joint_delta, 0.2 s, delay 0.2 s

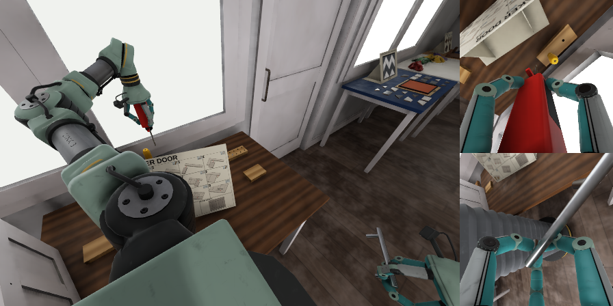R joints 64 30 -67 92 -101 100 -105, 424 -24 245, -43 57 -70, 47 -53 -71, 7, tips 0 -12 132, 10 6 132, -9 6 132. L joints 85 115 -72 73 -138 129 77, 101 768 361, 0 0 -100, -97 26 0, 41, tips 0 25 145, 26 -16 146, -26 -16 146. Torso joints 472. Base. Head 58 42. Camera 69 75 734, 39 63 -67, 85 -53 0

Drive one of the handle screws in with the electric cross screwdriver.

R500500500501500499501493t501510493i480489480m518492485 L499500502499500501499485t500483492i470514484m530513485 B511500494
